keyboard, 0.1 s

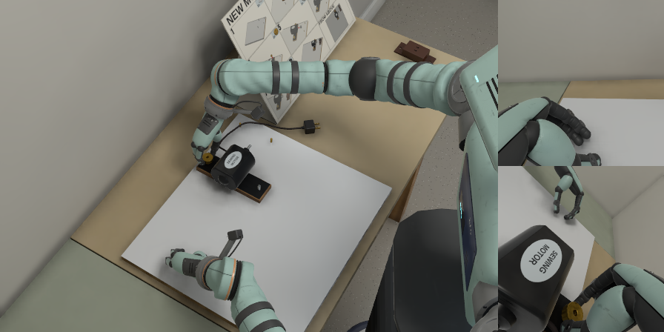R -94 1286 937, -1 100 -1, -69 -1 -73, 11, tips 13 22 104, 13 54 105, 5 38 53. L -124 1303 702, 0 78 63, 100 2 -3, 20, tips 12 -23 104, 17 -55 105, 3 -57 105. Base. Camera 1336, 0 82 58, 100 0 0

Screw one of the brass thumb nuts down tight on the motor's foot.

R> x11 thumb 0 -3 1 index 0 3 1 L> z5 middle 1 0 1
